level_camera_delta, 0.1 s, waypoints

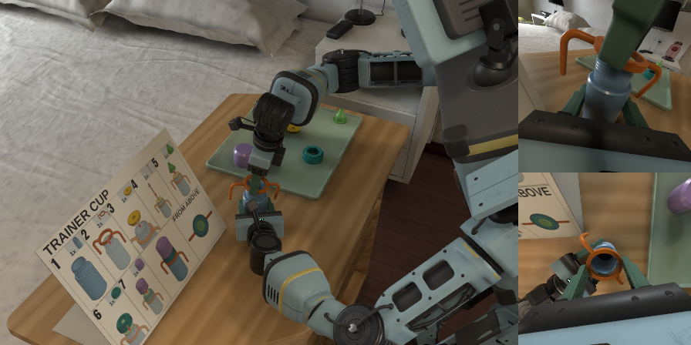R -1 866 1002, -17 98 5, 26 0 97, 61. L -7 948 1010, -12 18 98, 99 0 12, 59. Base. Camera 996, 0 64 77, 100 0 0

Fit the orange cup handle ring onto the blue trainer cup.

R498505500500500501492 L500500500499501501491 B500500500
